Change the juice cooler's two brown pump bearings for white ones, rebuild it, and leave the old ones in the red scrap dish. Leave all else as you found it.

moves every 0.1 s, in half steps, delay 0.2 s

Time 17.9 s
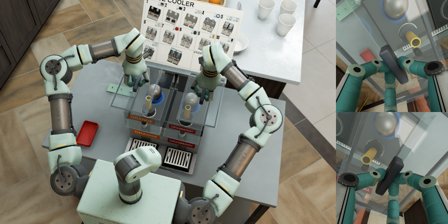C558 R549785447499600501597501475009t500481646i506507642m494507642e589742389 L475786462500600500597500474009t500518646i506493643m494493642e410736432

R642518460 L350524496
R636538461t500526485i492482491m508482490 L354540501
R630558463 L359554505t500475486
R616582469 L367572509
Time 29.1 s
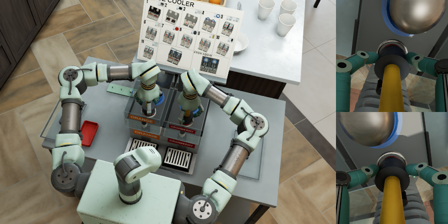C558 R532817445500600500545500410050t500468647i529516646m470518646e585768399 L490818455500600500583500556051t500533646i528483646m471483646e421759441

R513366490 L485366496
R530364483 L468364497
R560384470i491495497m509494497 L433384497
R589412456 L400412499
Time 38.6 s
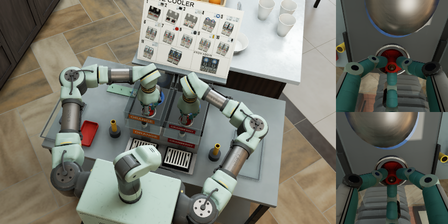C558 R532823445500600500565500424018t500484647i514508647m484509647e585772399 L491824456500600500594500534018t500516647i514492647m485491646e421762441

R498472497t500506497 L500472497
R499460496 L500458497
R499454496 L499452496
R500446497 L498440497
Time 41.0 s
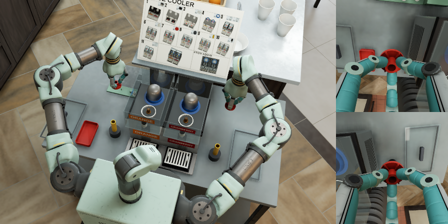C558 R579810454500600500565500424016t500485647i514508647m485509647e599756386 L453818485500600500594500534016t500516646i514492646m486491646e401755436

R499646496 L500656497
R500646497 L500654497
R499646496 L500652497
R499646496 L500648497
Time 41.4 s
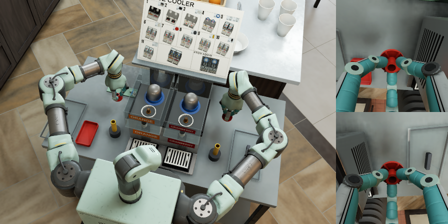C558 R580832454500600500565500424016t500485647i514508647m485509647e600772386 L453842485500600500594500534016t500516646i514492646m486491646e401770438

R498646497 L499638496
R498638497i493495496m508496496 L499614496
R498628497t500506498 L499588496
R500604497i492494496 L500566497
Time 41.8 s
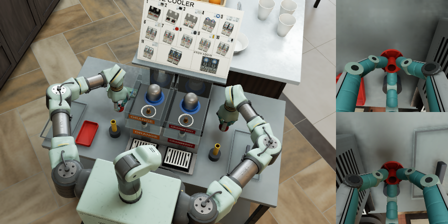C558 R580855454500600500565500424016t500485647i514508647m485509647e599785386 L453864485500600500594500534016t500516646i514492646m486491646e404784438

R500580497t500507497i491494495m509495496 L500550497
R500558497i492495496m508495497 L500532497
R500544497t500506497i492496496m507496497
R499528496
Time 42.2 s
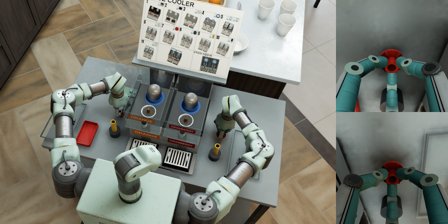C558 R580871454500600500565500424016t500484647i514508647m486509646e596795386 L453876485500600500594500534016t500516646i514492646m486491646e406791437

hold
R498504497
hold
hold
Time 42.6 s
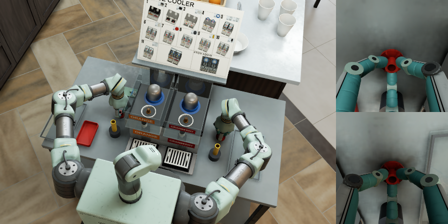C558 R580876454500600500565500424016t500485647i514508647m485509647e594799386 L453877485500600500594500534016t500516646i514492646m486491646e407793437

hold
Rt500504498i494497497m505496497 Lt500494497i493504497m506503497
R499494498t500501499i498499499m502499499 L498496497t500498499i498501499m502501499
R499492498t500499500i501500500m499500500 L498494497t500501500i501500500m499500500
R499488498t500498500i502501500m498501500 L498490497t500502500i502499500m498499500
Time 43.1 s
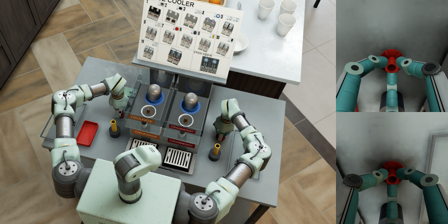C558 R580877454500600500565500424017t500484647i514508647m485509647e594799386 L453877485500600500594500534016t500516646i514492646m486491646e407793437

R499480496t500497500i503502500m497502500 L499480498t500503500i503499500m497498500
R499466496t500496500i504502500m497502500 L500466497t500504500i503498500m497498500
R501446494t500495500i504503500m496502500 L500448497500498500500t500505500i504498500m497498500
R500426493 L500430497t500504500i503498500
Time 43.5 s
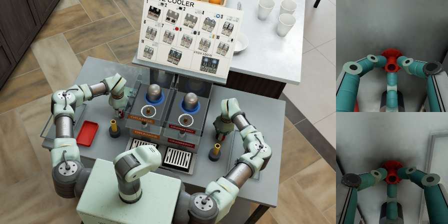C558 R580876454500600501565500424021t500482647i516509647m483510647e594798386 L453876485500600500594500534021t500518647i516491647m483490646e406792437

R501398482500506500500 L499404498500496500500m498499500
R502378469499514498500 L499382496500494500500
R503364450500524500500 L499364496500492500500
R504362435500534500500e551436457 L499354496500492500500
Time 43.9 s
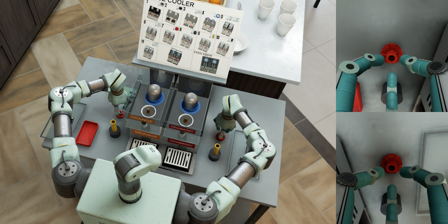C558 R580866453500600501565500424030t500477647i520512647m480512647e598793385 L453867485500600500594500535030t500523647i520489647m480489646e404787438

R504364422498542501500 L499350496499492498500
R506368414498546501500 L499348496499492498500
R506368411498546501500 L499348498500492500500
R505370409498546501500 L499350498500492500500
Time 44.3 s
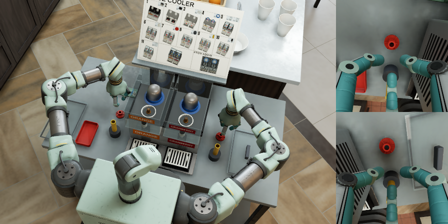C558 R580846445501600501553501415031t500477647i520512647m479512647e606782379 L453847485500600501592500539031t500523647i520488647m480488646e401774438

R505370409498546501500 L499350498
R505370409498548501500 L499350496498494501500
R506370408499548498500 L502350493498492501500
R505370406497548500500 L509350488498492501500
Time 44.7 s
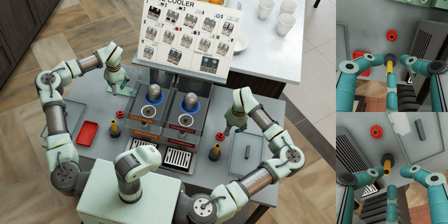C558 R581827432500600501531501405031t500477647i520512647m479512647e613773369 L453824485500600501590499543031t500523647i520488647m480488646e400761437

R505370409498546501500 L525356477500490500500
R505370409498546501500 L541366462500490500500
R503372410498546501500 L565388444500490500500
R504378415500544500500 L583412431500490500500
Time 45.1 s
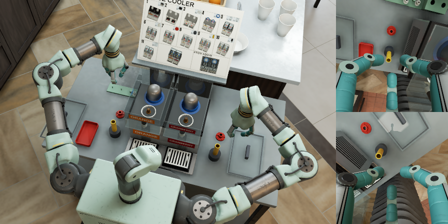C558 R582810420501600501509501400031t500477647i520512647m479512647e618764359 L454804484500600500589500546031t500523647i520488647m480488646e403748435

R502396426500538500500 L599442419500492500500
R501418442500530500500 L606468411500492500500
R501446462 L611490408500492500500e562502514
R500470480497510500500 L609508409499492498500
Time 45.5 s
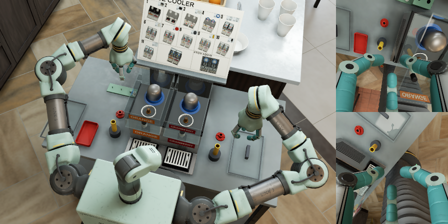C558 R583789406500600501483501402031t500477647i520512647m479512647e620755351 L466787475500600501586500551031t500523647i520488647m480488646e409738434

L601538418499492498500
L585568430
R496496498 L557598450
L532614469
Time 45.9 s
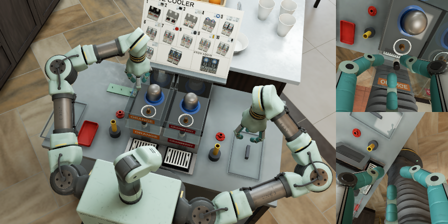C558 R583782401500600500475500403031t500477647i520512647m479512647e620751348 L483787461500600501584500554031t500523647i520488647m480488646e417739435

L511608484
L501588492
L499556496
hold
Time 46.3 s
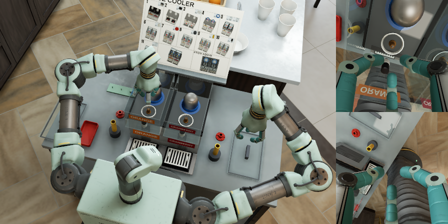C558 R583782401500600500474500403031t500477647i520512647m479512647e620751348 L490803455500600500583500556031t500523647i520488647m480488646e421749439

hold
hold
hold
hold
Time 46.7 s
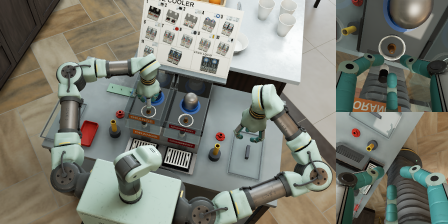C558 R583782401500600500475500403031t500477647i520512647m479512647e620751348 L491810455500600500583500556031t500523647i520488647m480488646e421754440

hold
L496498498
hold
R496496501
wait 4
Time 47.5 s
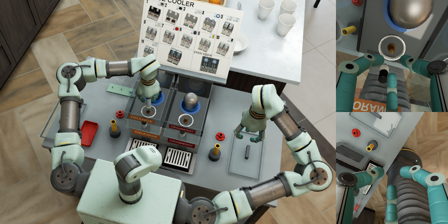C558 R583782401500600500475500403031t500477647i520512647m479512647e620751348 L491810455500600500583499556031t500523647i520488647m480488646e421754440

L497520500t500498499i497501499m502501499
L497542502501498502500t500495498i493504497m506504497
L497564502t500499500i498501500m501501500
L497572502t500497499i496502498m504502499
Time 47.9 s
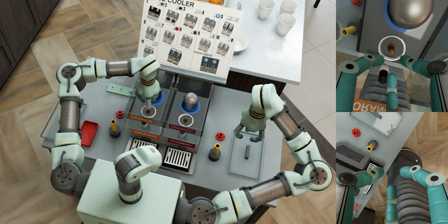C558 R583782401500600500475500403031t500477647i520512647m479512647e619751348 L490811455500600500583499556029t500522646i519489646m480489646e421754440

L497566500500500500500t500495498i494504497m507504497
L496554498t500501500i500500501m500500501
L496534498t500499500i498501500m502501500
Lt500504502i505497503m495497503
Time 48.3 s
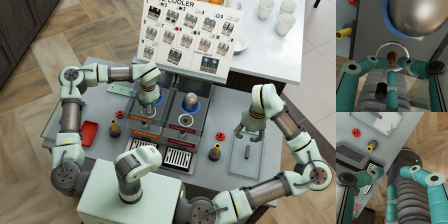C558 R583782401500600500475500403031t500477647i520512647m479512647e619751348 L490822456500600500583500556016t500517644i513492644m486492644e421761441

hold
hold
hold
hold
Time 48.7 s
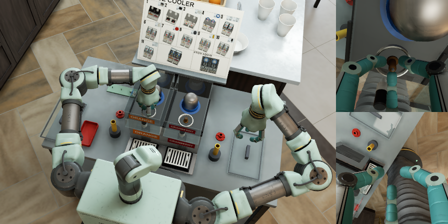C558 R583782401500600500475500403031t500477647i520512647m479512647e619751348 L490825456500600500583500556024t500521646i517490646m483490646e421763442

hold
hold
L496498498
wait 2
Lt500496500i495503500m504503500
hold
Lt500496500m505503500
Lt500496501i495503500m505503500
Lt500496501i495503500m505502500
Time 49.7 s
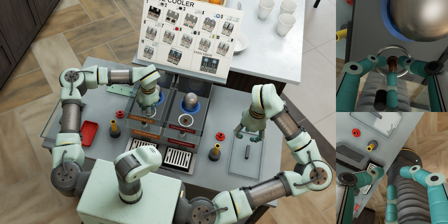C558 R583782401500600500475500403031t500477647i520512647m479512647e619751348 L490825456500600500583500556022t500519646i516491647m483491647e421764442

Lt500495500i495503500m505503500
Lt500494499i495503499m503501499
Lt500496498i496503497m504502497
Lt500494496i492505494m509505494
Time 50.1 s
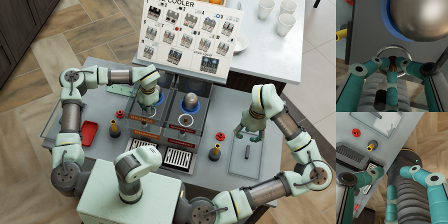C558 R583782401500600500475500403031t500477647i520512647m479512647e619751348 L490825456500600500583500556011t500515647i510494647m488493647e421764442

Lt500492495i489506493m511507493
L497490500t500492496m510506494
L496478498i490505495m510506495
L497464500t500493497
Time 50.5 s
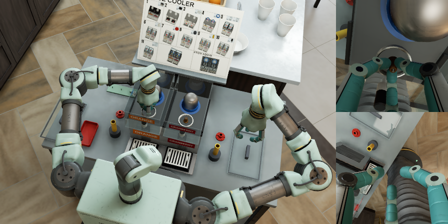C558 R583782401500600500475500403031t500477647i520512647m479512647e619751348 L490825456500600500583500556008t500513646i509495646m490494646e421764442

L496456498
L497446500
L496434498
L497412500
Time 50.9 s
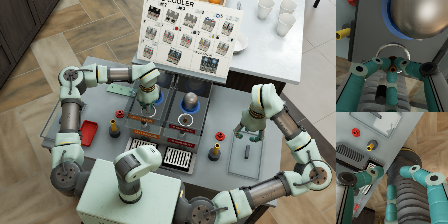C558 R583782401500600500475500403031t500477647i520512647m479512647e619751348 L490821456500600500583500556008t500513646i509495646m490494647e421761441

L499386498
L490366497e504422482
L476354495
L448366494
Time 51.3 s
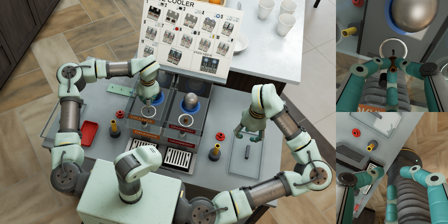C558 R583782401500600500475500403031t500477647i520512647m479512647e619751348 L490810456500600500583500556008t500513646i509495647m490494646e421753440

L411394494500502500500
L378430493500504500500
L355462493
L344484491497506500500
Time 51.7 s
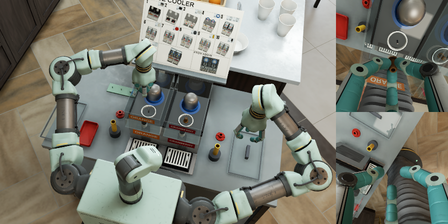C558 R583782401500600500475500403031t500477647i520512647m479512647e619751348 L484790456500600501583500556008t500513646i509495647m490494646e417741436

L342500492
L345518493498506501500
L351536494500506500500
L362560495500506500500i490504494m509507494
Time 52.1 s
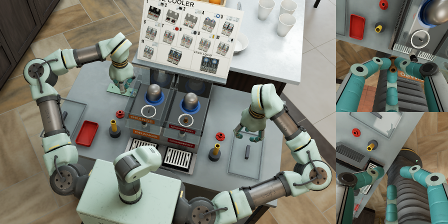C558 R583782401500600500475500403031t500477647i520512647m479512647e619751348 L462785455500600500584500554008t500513646i509495647m490494646e397739430

L374584499500506500500
L394608501
L414624504498506501500
L434636504
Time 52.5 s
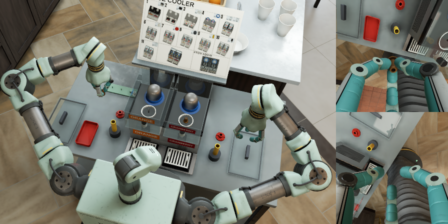C558 R583782401500600500475500403031t500477647i520512647m479512647e619751348 L441793455501600500586499551007t500513647i509495646m489495646e379745422

L446642505500506500500
L456646505
L459648505503504500500
L459650505501504502500
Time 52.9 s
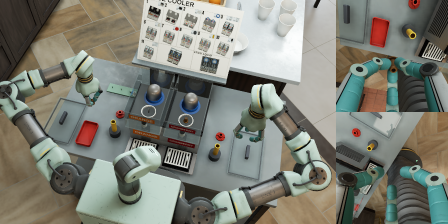C558 R583782401501600500475500403031t500477647i520512647m479512647e619751348 L430810456500600499587500549007t500513647i508495646m489495646e369757418

L460650507501506502500
L460648507
L462646506502504499500
L466632505502504499500
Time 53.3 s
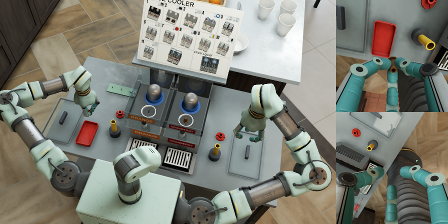C558 R583782401501600500475500403031t500477647i520512647m479512647e619751348 L423833457500600500588500547007t500513647i508495646m489495646e366768417

L471610504
L480576503
L487542500i491504496m510505495
L494518499
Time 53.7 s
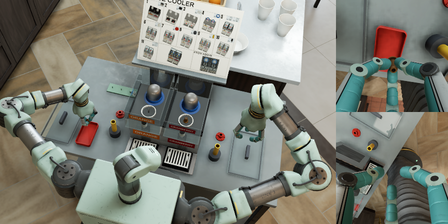C558 R583782401501600500475500403031t500477647i520512647m479512647e619751348 L417857459500600500589500545007t500513647i508495646m489495646e365777416

hold
hold
hold
hold
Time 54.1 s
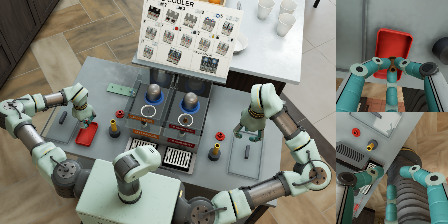C558 R583782401501600500475500403031t500477647i520512647m479512647e619751348 L416863459500600500590500545008t500513646i509495647m489494646e365780416

hold
L502496499
L503496498
hold
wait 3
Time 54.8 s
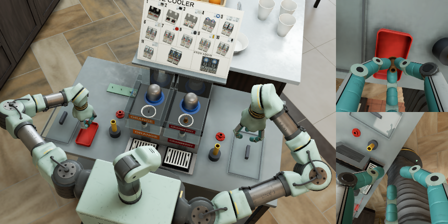C558 R583782401501600500475500403031t500477647i520512647m479512647e619751348 L416863459500600500590500545008t500513646i509494647m489494646e365780416

L497520500500502500500
L497540500500504500500
L497556500
L497558500
L497552500
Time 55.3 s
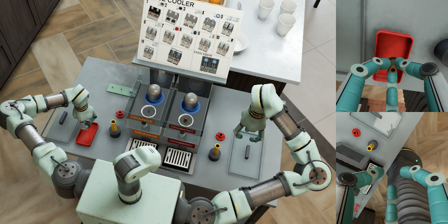C558 R583782401501600500475500403031t500477647i520512647m479512647e619751348 L416866459500600500590500544008t500513646i509494647m489494646e366781416

L499546498
L500532497
hold
hold
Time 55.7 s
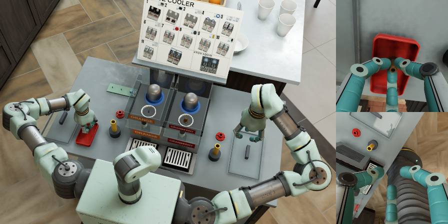C558 R583782401501600500475500403031t500477647i520512647m479512647e619751348 L416875460500600500590500543008t500513646i509494647m489494646e368785417

hold
hold
L499496498t500494498i493503496m508505496
L499494498t500498499i497501499m503502499
L499492498t500501500i501500500m499500500
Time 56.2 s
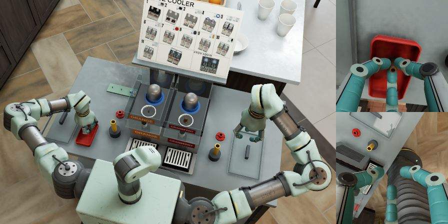C558 R583782401501600500475500403031t500477647i520512647m479512647e619751348 L416876460500600500590500543008t500513646i509494647m489494646e368786417

L499490498t500502500i502499500m498499500
L499480498t500503500i503498500m497498500
L500468497t500504500i504498500m497498500
L500448497i505497500m497498500
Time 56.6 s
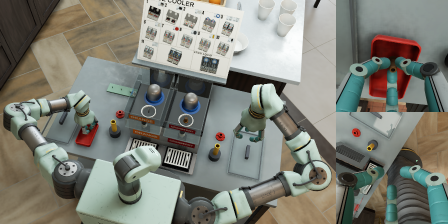C558 R583782401501600500475500403031t500477647i520512647m479512647e619751348 L416876460500600500590500543011t500515647i510494647m488493647e368786417

L503428498
L508398497
L511376494
L520358493500498500500e492434499
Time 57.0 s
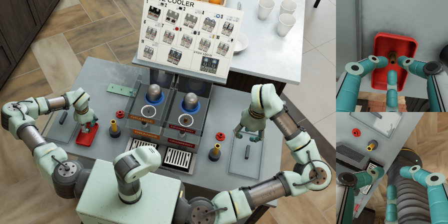C558 R583782401501600500475500403031t500477647i520512647m479512647e619751348 L416870460500600500590500543019t500518647i515491647m485491647e367783417

L527352490
L533350488500496500500
L538350487
L538350487498496501500
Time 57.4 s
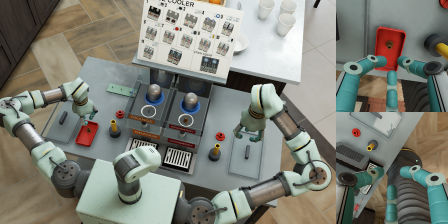C558 R583782401501600500475500403031t500477647i520512647m479512647e619751348 L418850459500600501590499544021t500519647i516491647m484491647e365774416

L540350487498496501500
L540350487
L542350486500496500500
L546352485
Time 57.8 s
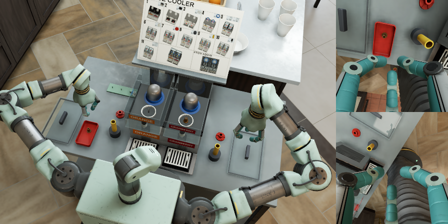C558 R583782401501600500475500403031t500477647i520512647m479512647e619751348 L424828458500600501589500545021t500519647i516491647m484491647e366765417

L556356485500496500500
L572366484498496501500
L590378483498494501500
L611398482
